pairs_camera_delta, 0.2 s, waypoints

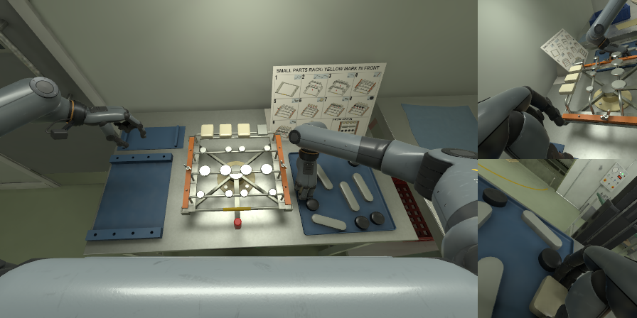R 243 105 791, 0 50 87, -12 86 -50, 51, tips 17 12 124, 27 80 125, 6 80 124, -13 40 64. L -323 -64 640, 23 58 78, -76 61 -23, 24, tips 17 -18 124, 26 -74 125, 6 -44 75, -13 -40 66. Base. Head 0 60. Camera 753, 0 -50 -87

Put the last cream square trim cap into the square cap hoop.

R: position x=-3 y=-16 z=-20 rotation rx=+0.1 ry=-0.1 rz=+0.0 grip=-15 thumb thumb_x=+1 thumb_y=+7 thumb_z=+0 index index_x=+0 index_y=-3 index_z=+0 middle middle_x=+0 middle_y=-4 middle_z=-1 ring ring_x=+0 ring_y=+0 ring_z=-3 | L: position x=+0 y=+0 z=+1 thumb thumb_x=+0 thumb_y=+1 thumb_z=+0 index index_x=+0 index_y=+0 index_z=+0 middle middle_x=+0 middle_y=+0 middle_z=+0 ring ring_x=+0 ring_y=-1 ring_z=+0 | base forward=+0 left=+0 turn_left=+0.0 | head pan=+0.1 tilt=+0.0
